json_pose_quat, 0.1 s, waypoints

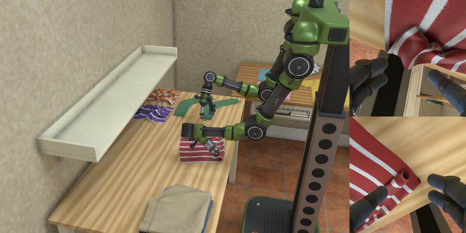R 520 -116 132, -17 -5 -98, -41 -91 11, 50, tips 0 -34 146, 12 33 147, -12 33 146. L 432 115 63, -69 -19 -70, 38 -92 -12, 51, tips 0 35 146, 12 -33 147, -12 -33 147. Base. Camera 201 1634 1182, 25 -82 -51, -96 -28 -2
{"right": {"position": [0.520, -0.116, 0.132], "rotation": [0.041, 0.973, -0.212, -0.079], "gripper": 0.050, "thumb": [0.000, -0.034, 0.146], "index": [0.012, 0.033, 0.147], "middle": [-0.012, 0.033, 0.146]}, "left": {"position": [0.432, 0.115, 0.063], "rotation": [0.018, 0.899, 0.203, -0.389], "gripper": 0.051, "thumb": [0.000, 0.035, 0.146], "index": [0.012, -0.033, 0.147], "middle": [-0.012, -0.033, 0.147]}, "base": [0.000, 0.000, 0.000]}

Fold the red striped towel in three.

{"right": {"middle": [-0.012, 0.033, 0.147]}, "left": {"position": [0.442, 0.117, 0.083], "rotation": [0.013, 0.909, 0.212, -0.358], "thumb": [0.000, 0.034, 0.146], "middle": [-0.012, -0.034, 0.147]}}
